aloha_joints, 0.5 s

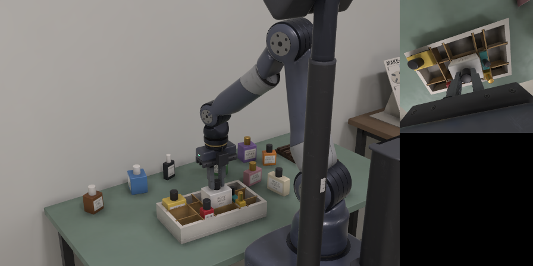R joints -15 22 108 0 50 20, 393 92 118, 0 0 -100, -7 -100 0, 23. Torso joints 518. Base. Camera -799 908 899, 77 -49 -39, -55 -84 -2
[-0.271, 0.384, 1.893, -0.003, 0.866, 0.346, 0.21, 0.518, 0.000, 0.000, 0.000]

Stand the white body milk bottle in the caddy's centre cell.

[-0.271, 0.414, 1.903, -0.003, 0.825, 0.346, 0.00, 0.518, 0.000, 0.000, 0.001]
